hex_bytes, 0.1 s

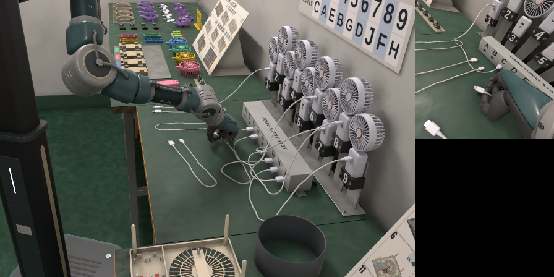R 57 663 1116, -15 97 19, 79 0 61, 0, tips 18 41 105, 20 50 107, 6 45 63, -10 43 56, -22 42 51. Base. Camera 1470, 2 51 86, 100 -4 0

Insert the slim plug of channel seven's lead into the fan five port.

7F57F9815800800800FFF80080080080180F80A800800800800800800800800800800800800
